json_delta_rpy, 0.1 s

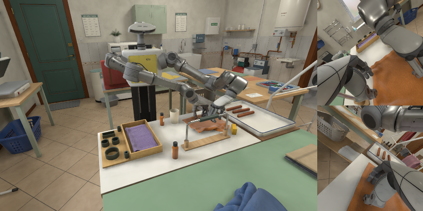R 482 336 818, 0 3 -100, -17 98 3, 38, tips 14 24 134, 25 78 135, 6 78 135, -11 78 131. L 632 368 877, 1 -3 -100, -18 98 -3, 38, tips 14 -24 134, 25 -78 135, 7 -78 135, -11 -78 131. Base. Camera 1399 -105 1344, -90 15 -41, 18 98 -3

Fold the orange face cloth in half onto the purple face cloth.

{"right": {"position": {"x": -6.4, "y": -1.4, "z": -0.1}}, "left": {"position": {"x": -4.7, "y": -1.7, "z": -1.0}}}
